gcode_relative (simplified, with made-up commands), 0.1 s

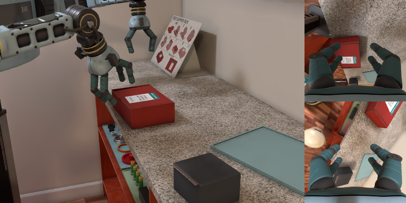R 492 -141 1091, 20 42 -88, 37 80 47, 68, tips 18 -42 131, 19 42 131, -19 42 131, -19 -43 131. L 413 387 1094, 8 -15 -98, 88 47 0, 67, tips 19 42 131, 19 -41 131, -19 -42 131, -19 42 131. Base. Camera 825 -1053 1389, -24 91 -33, 97 24 -3

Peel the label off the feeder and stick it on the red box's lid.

T1 G91 G1 X0.0 Y0.0 Z2.7 A0.0 B0.0 C0.0 S69.4
T2 G91 G1 X-0.9 Y1.0 Z3.1 A0.0 B0.0 C0.0 S68.9
